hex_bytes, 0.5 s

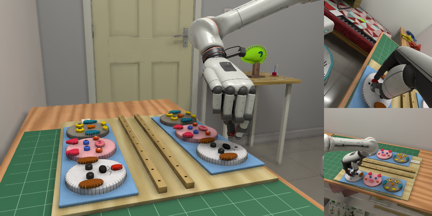R 193 244 681, 2 100 -8, 30 -8 -95, 0, tips 22 52 177, 23 82 178, 9 64 92, -14 60 81, -31 59 74. Base. Camera 321, 0 26 96, 100 -1 0

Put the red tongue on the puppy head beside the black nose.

82F8388457FF8047F3FFF800800800800800800800800800800800800800800800800800800
